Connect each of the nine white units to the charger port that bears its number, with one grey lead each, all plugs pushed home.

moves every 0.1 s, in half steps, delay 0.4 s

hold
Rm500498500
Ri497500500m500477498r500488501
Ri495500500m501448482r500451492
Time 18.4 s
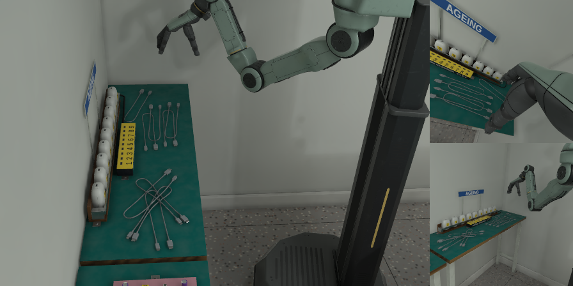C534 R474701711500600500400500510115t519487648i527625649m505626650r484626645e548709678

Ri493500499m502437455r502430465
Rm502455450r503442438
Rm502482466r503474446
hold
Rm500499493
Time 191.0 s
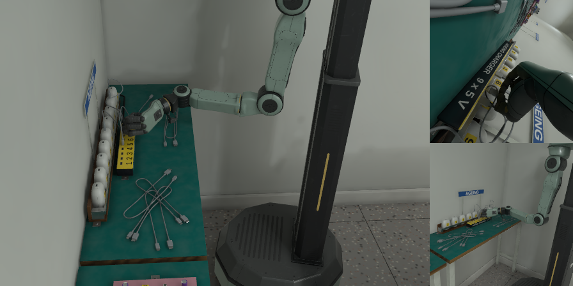C534 R423756660402517498502503400000t523546629i526563631m508554576r486551568e563735680

hold
R500510500
R500506500
R498500500
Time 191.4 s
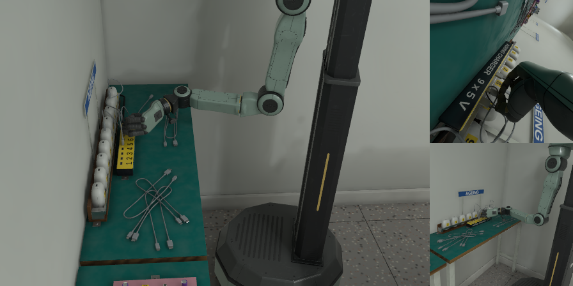C534 R423756660402517498502503400000t522547629i526564632m508554576r486551568e563735680

R500494500
R500494500
Rt501506497i501493496
R500496500
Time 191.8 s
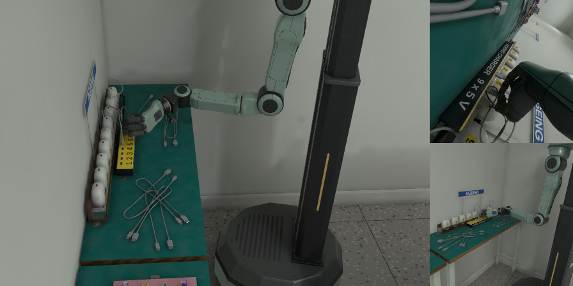C534 R423756660402518498502503400000t522547629i526564632m508554576r486551568e563735680

Ri500493496
hold
hold
hold
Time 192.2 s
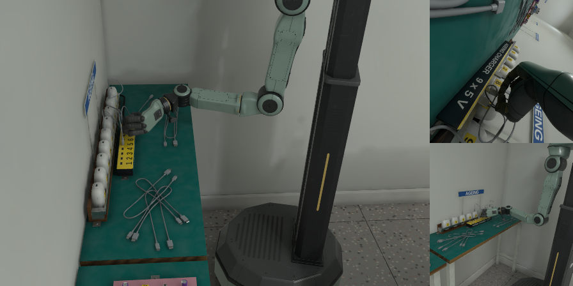C534 R423755660402518498502503400000t523547629i527564632m508554576r486551568e563735680

R498500498498500500500
R495498497496500501500
R496502499
R500508500t501507496i502492496
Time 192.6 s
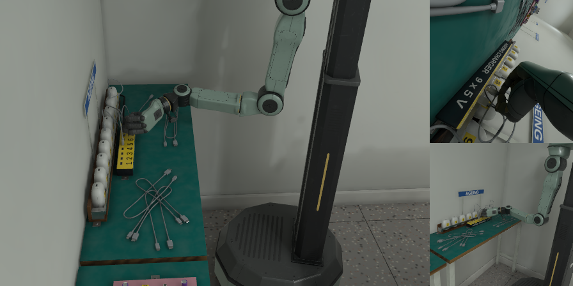C534 R423755660402518498502503400000t522546629i525563631m508554576r486551568e563735680

R500510500
R500512500t501508496i501492495
R500514500
R502514500500500498500t502509495i502491494
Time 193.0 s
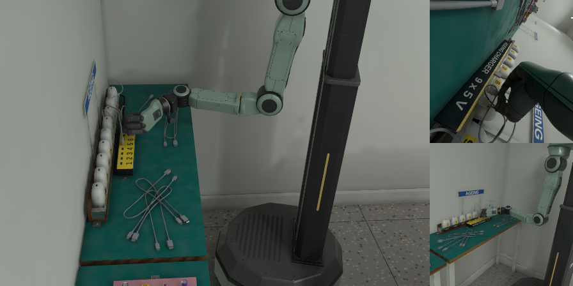C534 R423756659402518498502501400000t522546629i525563631m508554576r486551568e562735680

R500514500
Ri502490494
R500518500
hold
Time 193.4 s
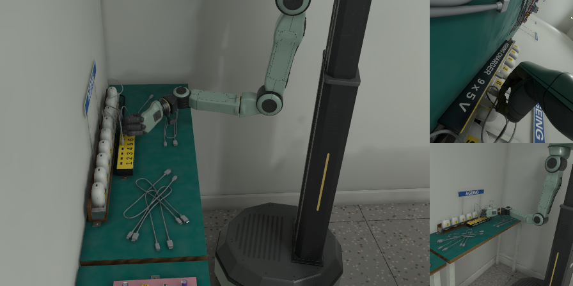C534 R423756659402517498502501400000t522546629i526563631m508554576r486551568e562735680

hold
R502508502
R502496502
R498484502
